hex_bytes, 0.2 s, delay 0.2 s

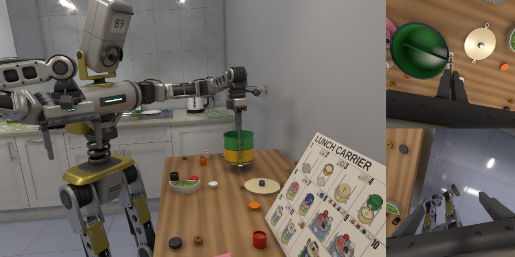R -318 204 682, 0 100 0, -81 0 -58, 110. L 168 268 1075, 1 100 -2, 5 -2 -100, 6. Base. Camera 481, -1 24 97, 100 6 0

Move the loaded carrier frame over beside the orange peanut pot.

80080080080080080000077D83A8F5800800800FFF800800800
